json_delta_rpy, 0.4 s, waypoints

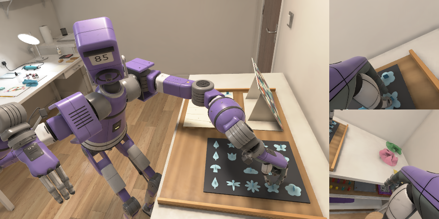R 316 -367 1116, 0 0 -100, 100 0 0, 96, tips 15 -12 123, 21 106 124, 4 106 125, -13 107 122. L 747 128 924, 13 -8 -99, -79 -61 -6, 1, tips 15 -35 125, 16 -59 126, 6 -43 74, -10 -40 65. Camera 850 -426 1587, -61 57 -55, 74 66 -13

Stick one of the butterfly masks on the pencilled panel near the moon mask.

{"right": {"position": {"x": -1.0, "y": -0.8, "z": 0.1}, "rotation": {"roll": 0.0, "pitch": 0.0, "yaw": -0.8}}, "left": {"position": {"x": 0.8, "y": -0.2, "z": -11.9}, "rotation": {"roll": 0.0, "pitch": -0.1, "yaw": -0.2}, "grip": 0.00, "thumb": {"thumb_x": 0.0, "thumb_y": -2.4, "thumb_z": -0.8}, "index": {"index_x": 1.7, "index_y": 7.8, "index_z": 0.2}, "middle": {"middle_x": -0.4, "middle_y": -0.2, "middle_z": -0.4}, "ring": {"ring_x": 0.0, "ring_y": -0.2, "ring_z": 0.3}}}
